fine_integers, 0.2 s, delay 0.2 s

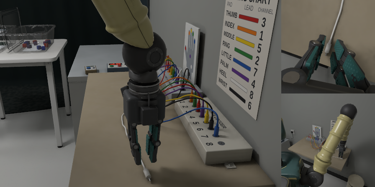R 541 -490 860, 0 1 -100, 94 -34 0, 22. Base. Camera 242 -920 1219, 52 76 -38, 83 -56 0
54070,-49036,85958,-25655,-18058,-56,2250,0,0,0

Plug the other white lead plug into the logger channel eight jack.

54473,-49043,82674,-25572,-18168,-59,2250,-1,3,1
